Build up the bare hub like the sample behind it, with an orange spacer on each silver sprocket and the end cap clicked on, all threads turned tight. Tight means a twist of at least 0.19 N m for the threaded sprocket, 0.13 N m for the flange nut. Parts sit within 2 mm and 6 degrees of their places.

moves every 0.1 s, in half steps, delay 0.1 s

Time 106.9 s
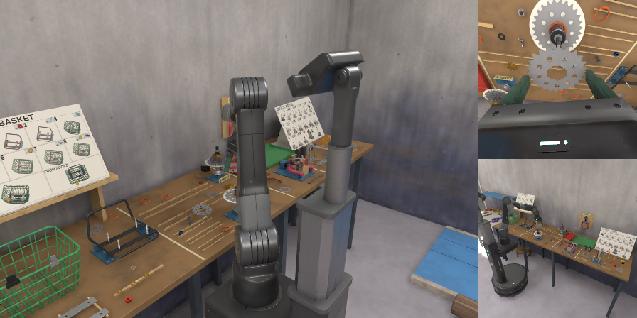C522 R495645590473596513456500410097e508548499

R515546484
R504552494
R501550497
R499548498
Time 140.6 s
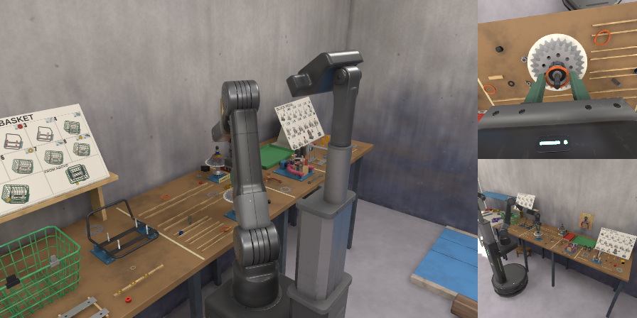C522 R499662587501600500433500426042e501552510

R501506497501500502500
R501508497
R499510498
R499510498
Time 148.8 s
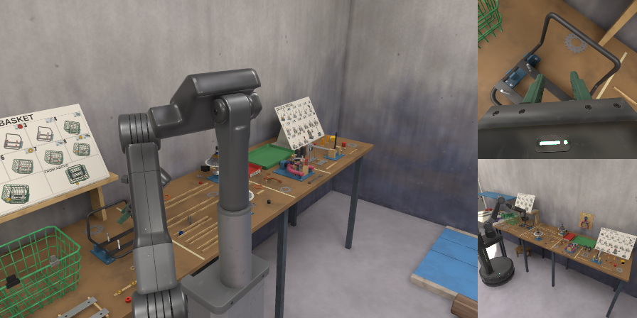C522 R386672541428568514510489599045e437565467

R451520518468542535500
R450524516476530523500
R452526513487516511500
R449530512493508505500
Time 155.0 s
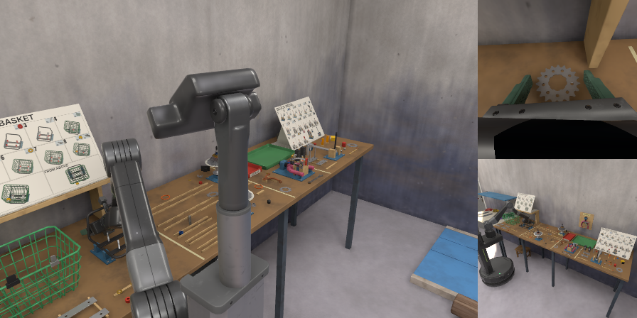C522 R350695561430549552559500580090e417588484

R501500496
R499504496
R499504496
R501504496
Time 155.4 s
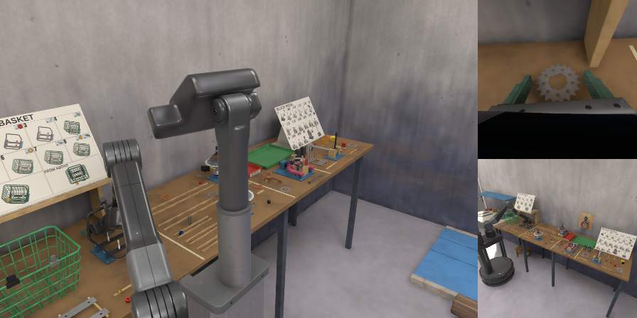C522 R350696561430549552559500580090e417589484

hold
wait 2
R501500497500500500481
hold
hold
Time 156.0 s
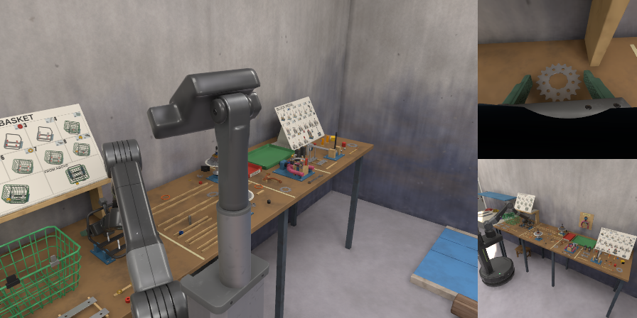C522 R350696561430549552559500581090e417589484

hold
hold
hold
R499500498499500498492
hold
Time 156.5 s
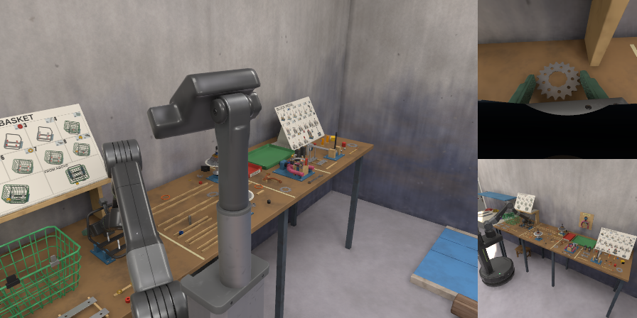C522 R350696561430549552559500581078e417589484

R499500498500500500500
hold
hold
R499492498
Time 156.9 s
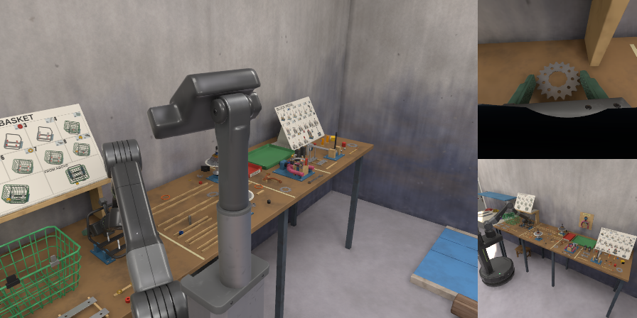C522 R350696561430549552559500580078e417589484

R503484497
R515476495500496500500
R529474492502494499500
R541468485501498497500
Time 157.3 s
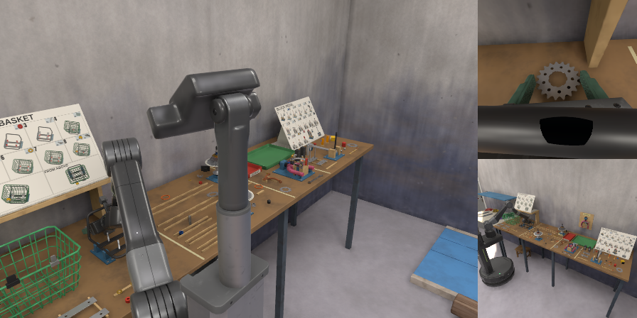C522 R352693560429549550558500582078e420585483

R546464479502502495500
R544464476502504495500
R544468476502504495500
R547470477502504493500
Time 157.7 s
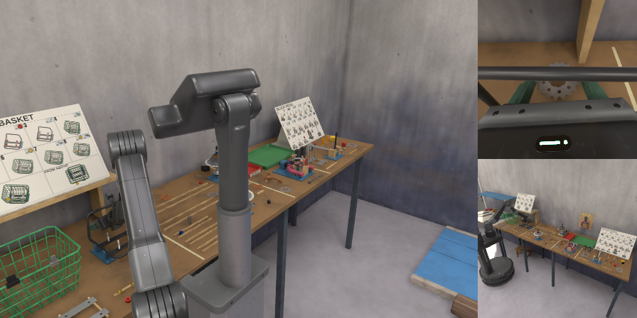C522 R362686556431551552559497581078e425577477

R547468477504504492500
R551466475504506494500
R554464472505506496500
R556462472507506495500
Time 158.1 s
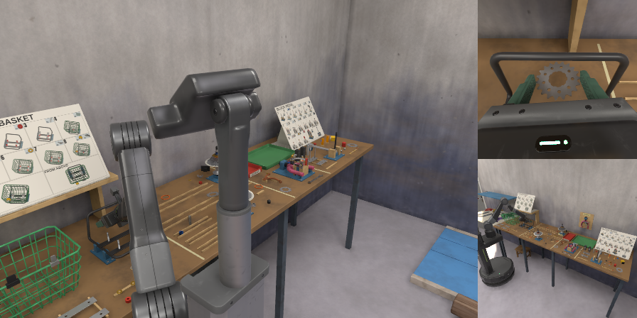C522 R373679551436552556562492578078e432568469

R558462473508508493500
R556464473506508494500
R555464476507506495500
R556464478
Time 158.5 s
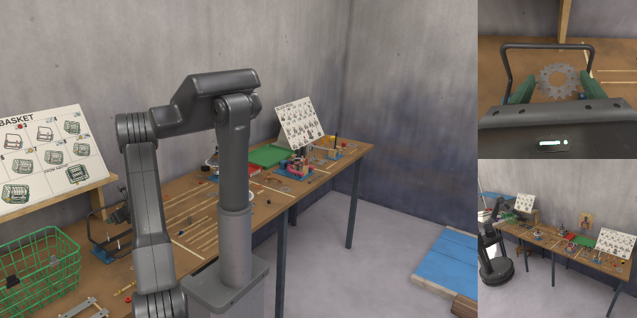C522 R385671546441552562565485574078e439561460

R561462480
R572456487504498492500
R581450494510492481500
R580454499523482462500
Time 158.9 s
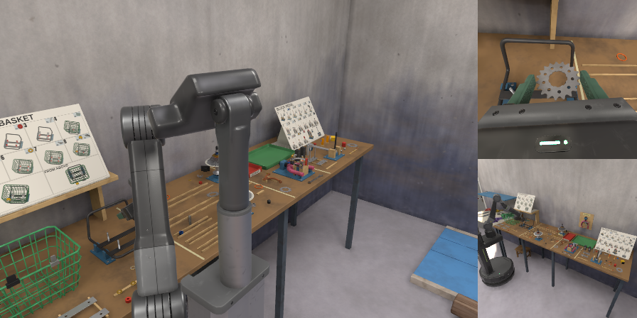C522 R400663543443552563564480574078e446554450

R576460505531474444500
R568466512532470435500
R560470514531468434500
R555474516531466434500
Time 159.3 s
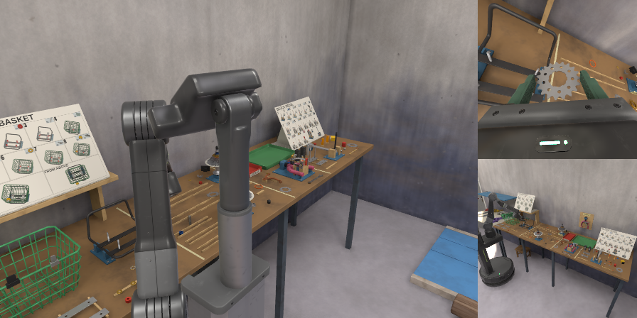C522 R416655545453560565532443576078e448550441

R553476517530464434500
R551478518527464433500
R549478519525464434500
R547480517521462433500
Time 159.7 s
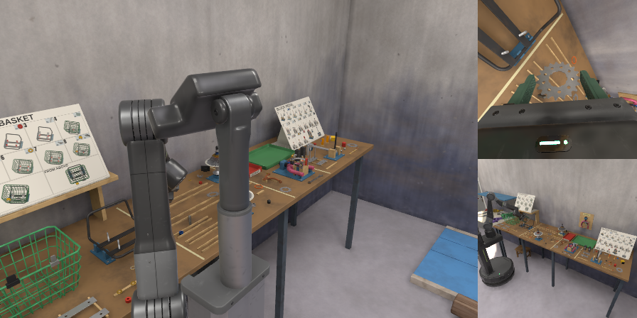C522 R428650548466566567479425563078e448549438

R545482518519460434500
R545484518519460434500
R545484518516460433500
R543484519512460432500
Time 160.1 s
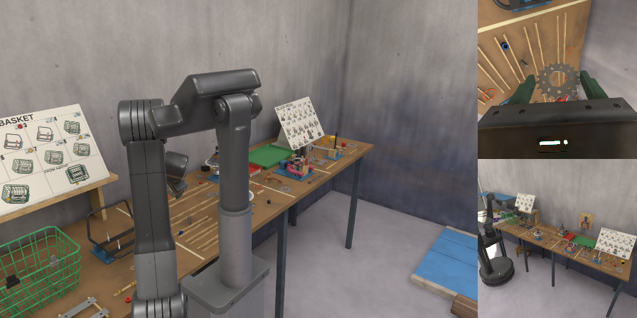C522 R438646553480570568428442538078e448549438

R543486519510460433500
R545486518508460433500
R545484518504458435500
R543486519502458434500
